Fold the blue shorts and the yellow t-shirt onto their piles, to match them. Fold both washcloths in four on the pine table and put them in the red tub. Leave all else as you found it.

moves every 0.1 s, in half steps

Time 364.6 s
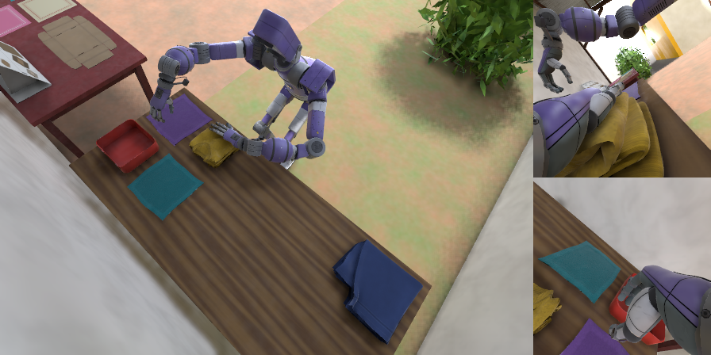C563 R397750451500600500445500417043t515518624i521576625m504576625r487576622e427734536 L463793449462589527572546448029t556396575i527356597m505347602r482355597e569773428

L500510500
L500510500
L500512500
L500512500
L500512500
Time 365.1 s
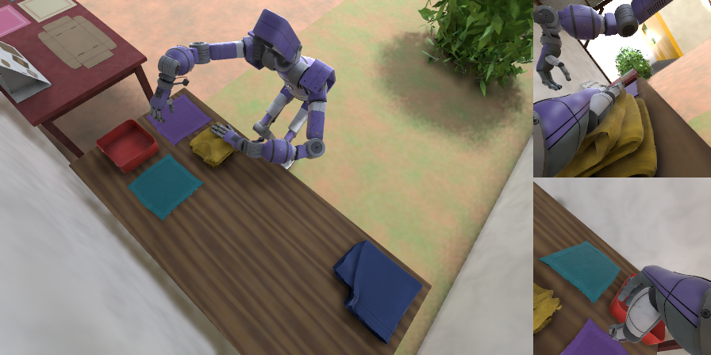C563 R397750451500600500445500417043t515518624i521576625m504576625r487576622e427734536 L463796449462588528572547449029t556396575i527356597m505347602r482355597e569775429

L500512500
L500512500
L500512500
L500512500
L500512500
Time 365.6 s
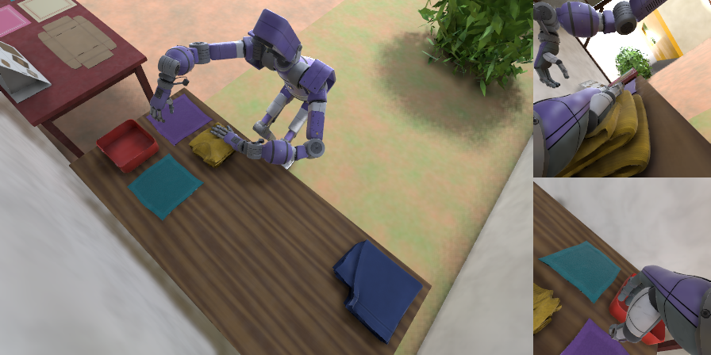C563 R397750451500600500445500417043t515518624i521576625m504576625r487576622e427734536 L463799449462588528572547449030t556396575i527356596m505347602r482355597e569777430

L500512500
Lt501500499i500501501
hold
Lt500500499r500502502
hold
hold
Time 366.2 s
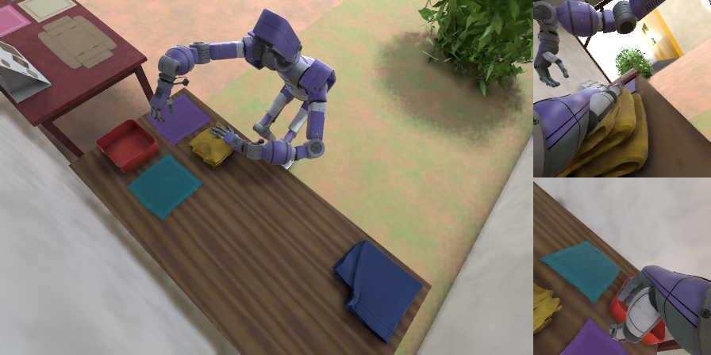C563 R397750451500600500445500417043t515518624i521576625m504576625r487576622e427734536 L463800449462588528572547449029t555396574i527356596m505346601r482355597e569777430

L500488500t500500501e500486494
L501468498
L501448498
L501436496498498499500r500499500
L500438492497488495500t501500500
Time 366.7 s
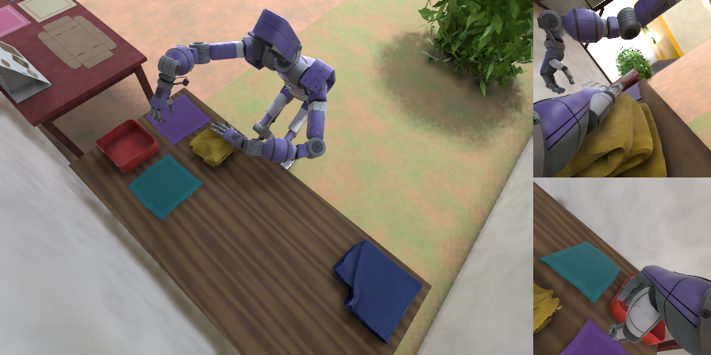C563 R397750451500600500445500417043t515518624i521576625m504576625r487576622e427734536 L463790449462588527572547449029t556396574i527357597m505347602r482356598e569772428

L501446488498480491500
L504456480497474491500r500499499
L505460470495470490500r500499498
L506466464495470488500e516450488
L505466462495470488500
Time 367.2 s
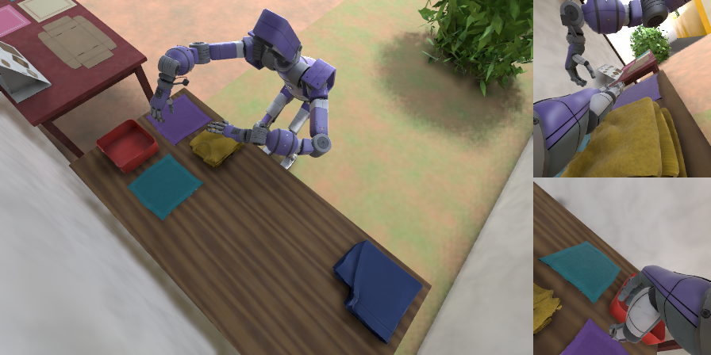C563 R397750451500600500445500417043t515518624i521576625m504576625r487576622e427734536 L464778442466593515587537467029t557396574i527357597m505347602r482356598e573760424

L502468459495470488500t499500500r500499498
L500470458495470488500
L497472462497470489500
L494470465497470489500r500498497
L491470468499470489500
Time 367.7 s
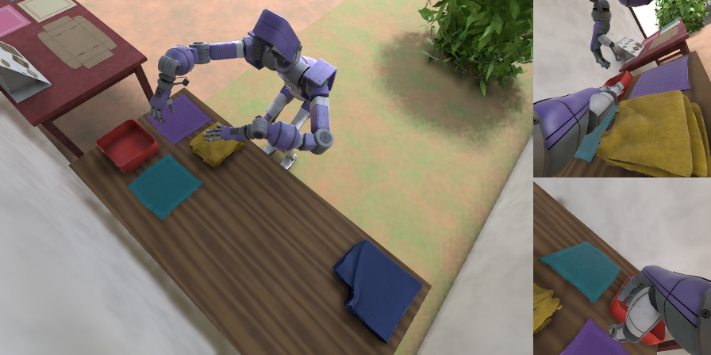C563 R397750451500600500445500417043t515518624i521576625m504576625r487576622e427734536 L464770431474597503596526492029t555396574i527357597m505347602r483357601e571750423

L488472469501470490500
L489472467503468490500
L489472467503468490500
L487474467501470490500
L485476466501470490500
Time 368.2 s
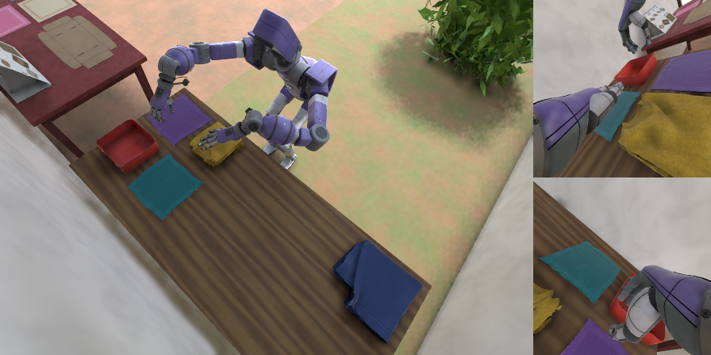C563 R397750451500600500445500417043t515518624i521576625m504576625r487576622e427734536 L462762422483599499596516522029t556396574i527357597m505347602r483358601e564743423

L483474466503470488500e460464507
L482476468503470488500e462460510
L481476467501470490500e455468512
L477476464501468490500e454468515
L475480465501468490500e451472519
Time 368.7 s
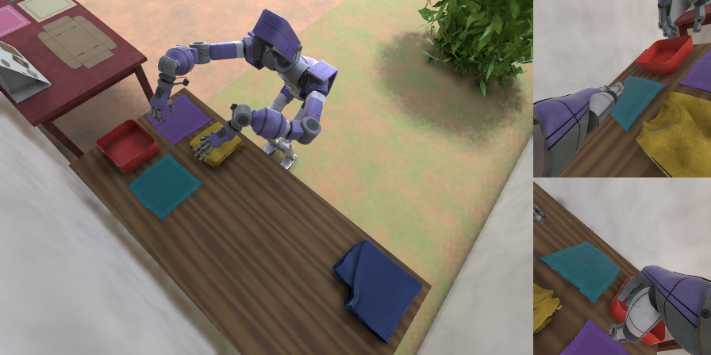C563 R397750451500600500445500417043t515518624i521576625m504576625r487576622e427735536 L457756412494600499587505549029t556396574i527357597m505347602r483358601e552733426

L476480468501470490500e448470522
L480486475500476492500e456476520
L486488483499484496500e471484514
Le484494506
L497498497500498500500
